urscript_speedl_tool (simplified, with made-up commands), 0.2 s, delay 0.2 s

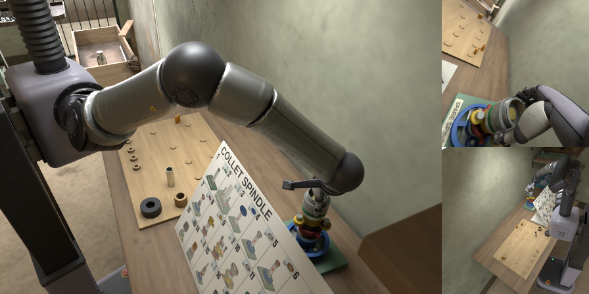R 213 542 486, 1 100 0, 24 0 97, 64, tips 13 1 104, 18 78 105, 3 78 105, -10 78 102. Base. Camera 730, -1 62 78, 100 1 0

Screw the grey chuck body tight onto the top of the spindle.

speedl(in_tool([0.002, -0.001, 0.000, -0.03, 0.00, -1.99]), a=5)
rq_move(52)
set_thumb([0.000, 0.000, 0.000])
set_index([0.000, 0.000, 0.000])
set_middle([0.000, 0.000, 0.000])
set_ring([0.000, 0.000, 0.000])
set_base([0.000, 0.000, 0.00])
